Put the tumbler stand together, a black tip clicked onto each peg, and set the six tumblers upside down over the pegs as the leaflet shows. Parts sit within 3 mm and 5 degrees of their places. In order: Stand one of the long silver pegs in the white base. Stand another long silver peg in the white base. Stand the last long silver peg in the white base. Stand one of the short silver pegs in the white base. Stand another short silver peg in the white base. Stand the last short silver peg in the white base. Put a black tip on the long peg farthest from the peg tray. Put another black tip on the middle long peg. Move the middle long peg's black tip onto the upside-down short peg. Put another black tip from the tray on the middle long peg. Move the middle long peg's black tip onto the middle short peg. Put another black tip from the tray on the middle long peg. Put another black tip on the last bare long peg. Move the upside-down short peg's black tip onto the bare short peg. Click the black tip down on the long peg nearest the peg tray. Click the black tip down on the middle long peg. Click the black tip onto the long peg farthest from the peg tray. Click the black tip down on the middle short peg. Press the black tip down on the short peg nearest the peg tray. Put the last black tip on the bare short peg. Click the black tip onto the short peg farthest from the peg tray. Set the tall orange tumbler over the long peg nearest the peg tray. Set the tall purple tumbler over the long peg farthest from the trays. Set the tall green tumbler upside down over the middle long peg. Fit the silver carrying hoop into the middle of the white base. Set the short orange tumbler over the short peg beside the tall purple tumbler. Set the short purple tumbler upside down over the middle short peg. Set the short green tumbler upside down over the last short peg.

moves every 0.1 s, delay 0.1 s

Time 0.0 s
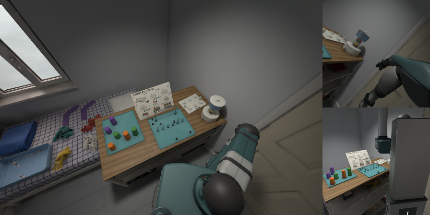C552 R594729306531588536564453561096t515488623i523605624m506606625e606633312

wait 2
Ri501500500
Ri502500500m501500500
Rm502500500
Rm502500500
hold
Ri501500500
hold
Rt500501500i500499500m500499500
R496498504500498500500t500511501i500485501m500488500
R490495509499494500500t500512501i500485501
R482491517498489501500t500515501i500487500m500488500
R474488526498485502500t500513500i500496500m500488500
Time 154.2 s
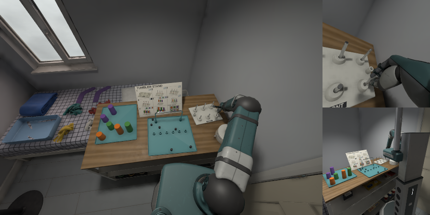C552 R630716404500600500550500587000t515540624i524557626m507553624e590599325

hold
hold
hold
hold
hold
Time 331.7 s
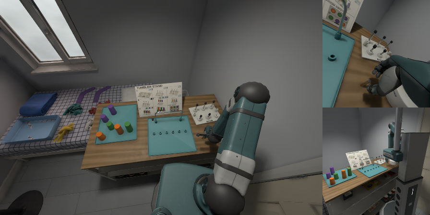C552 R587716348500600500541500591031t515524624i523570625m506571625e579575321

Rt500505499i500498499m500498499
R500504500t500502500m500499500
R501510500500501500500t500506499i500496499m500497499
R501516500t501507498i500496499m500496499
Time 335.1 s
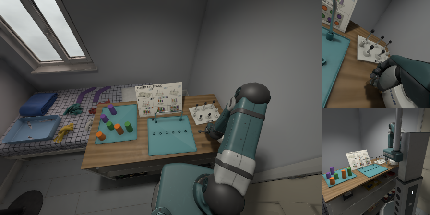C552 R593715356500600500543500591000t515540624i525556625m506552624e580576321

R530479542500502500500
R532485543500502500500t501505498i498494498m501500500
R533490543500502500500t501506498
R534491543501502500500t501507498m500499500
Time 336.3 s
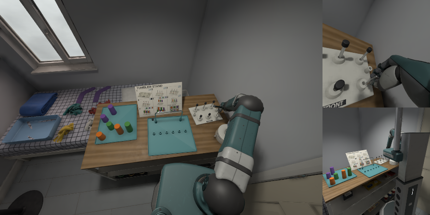C552 R631714403500600499550501587000t515540624i524556626m506552624e589595324

R500508500
hold
hold
R500500499
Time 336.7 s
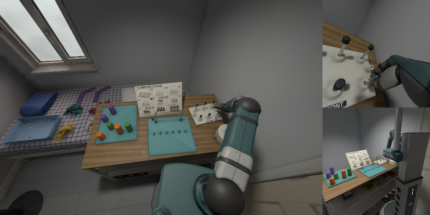C552 R631717403500600500550500587000t515540624i524556626m506552624e590599325

hold
hold
R501504502
R501507504
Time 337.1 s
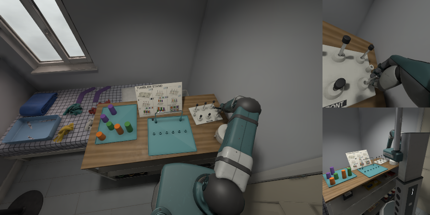C552 R631717403500600500550500587000t515540624i524556626m506552624e590599325

R500508503
R500507501
R499506499
R499505499
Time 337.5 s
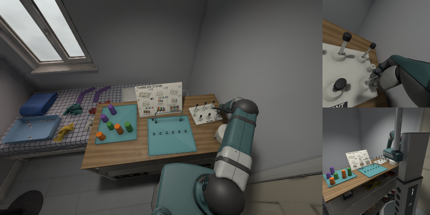C552 R631720404500600500550500587000t515540624i524556626m506552624e590603325

R499507498t501505499m500501501
R499507498
R500506498
R500504499t502506498i499493497
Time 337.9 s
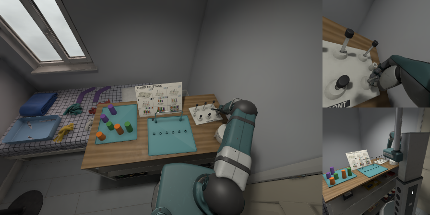C552 R631723403500600500550500587000t515540624i524556626m506552625e590604326

hold
hold
Rt501503499i499497499
Rt500499500i499500500
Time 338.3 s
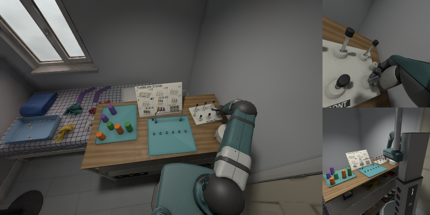C552 R631724403500600500550500587000t515540624i525555625m506552625e591605326

Rt500497500i500502500m500502500
Rt500496500i500504500m500505500
Rt500490500i501510500m500513500
Rt500490500i500512499m500516500
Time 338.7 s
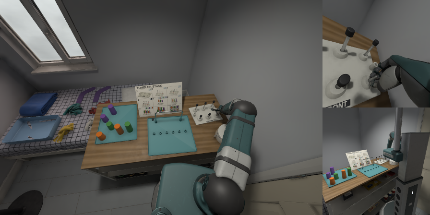C552 R631724403500600500550500587005t515537624i525559625m506555625e591605326

Ri499507500m500511500
Ri499502500m500504500
Ri499498501m501499501
hold
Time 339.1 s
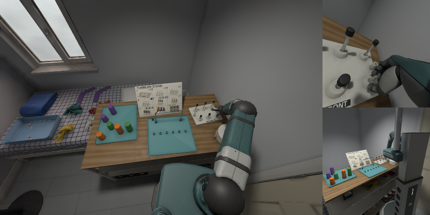C552 R631724403500600500550500587024t515528624i524567625m506567625e591605326

R500495500i500499500
R500487500
R500483500
R500484500
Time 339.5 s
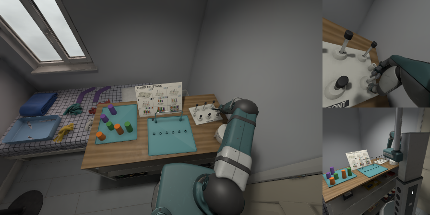C552 R631720403500600500550500587024t515527624i524566625m507566626e590603325

R500487500
R500492500
R500496500
hold
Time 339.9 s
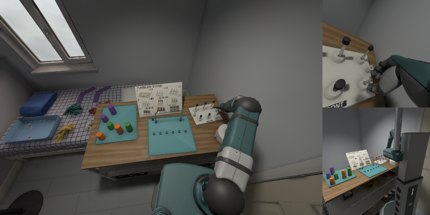C552 R631716403500600500550500587024t515527624i524566625m507566626e590598325

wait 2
Rt500499501i500502501m500500499
Rt500491502i499512502m499492494
Rt500477502i496525502m498479476
Rt500467500i493532499m499478460
Rt501471498i494526497m500488459
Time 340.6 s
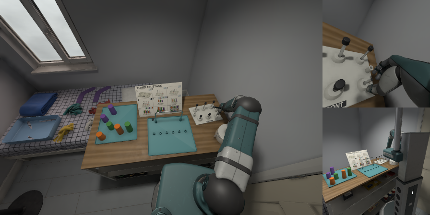C552 R631716403500600500550500587034t515519626i523578628m506556617e590598325

Rt500481496i495515496m500497475
Rm501499491
Rt500496499m501500496
hold
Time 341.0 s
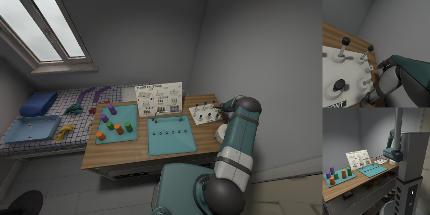C552 R631716403500600500550500587069t515490623i516605624m505543577e590598325

hold
Rm500500499
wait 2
R490496498500499500500t500512501i500484501
R479491496500497500500
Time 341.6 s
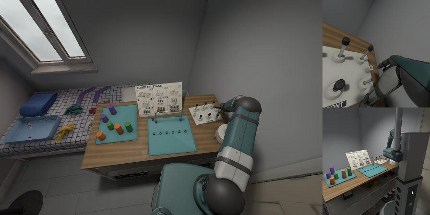C552 R631716403500600500550500587072t515488623i516605624m506543575e590598325

R466488493500496500500t500514501i500486501
R456488489500494500500t500512500i500488500
R450490487499493500500t500513500i500487500
R450493487499493501500t500513500i500489500
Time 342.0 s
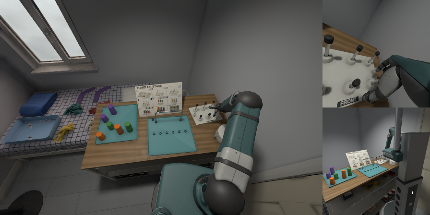C552 R618711400500600501545499590047t515503624i516587626m506543574e584588325

R451497488500493501500t500511500i500488500
R455499489500493500500t500510500i499490500
R465499492499495500500t500509500i500495500
R476500495499497501500t500502500i500499500
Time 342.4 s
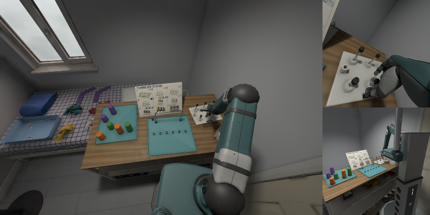C552 R598709395500600501535499594025t515517624i515571626m506543574e576580325

R486500497t500502499i500494499m500500499
R492500499500499500500t500503500i500498500m500501500
Rt500504500m500501500
Rt500504500m500500501
